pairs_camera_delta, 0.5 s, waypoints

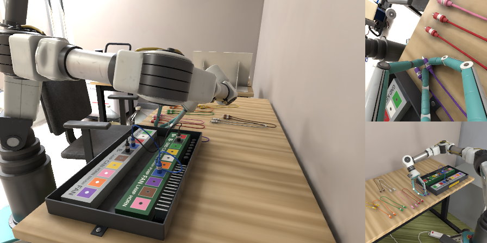R -95 21 867, -71 59 39, 67 73 12, 13, tips 0 -12 199, 13 5 199, -12 5 199. Base. Camera 346, 2 -93 -36

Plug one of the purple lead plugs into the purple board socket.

position x=+0 y=-10 z=-4 rotation rx=+0.2 ry=+0.1 rz=-0.1 grip=-13 thumb thumb_x=+0 thumb_y=+5 thumb_z=-2 index index_x=-7 index_y=-2 index_z=-2 middle middle_x=+8 middle_y=-3 middle_z=-2 | base forward=+0 left=+0 turn_left=+0.0
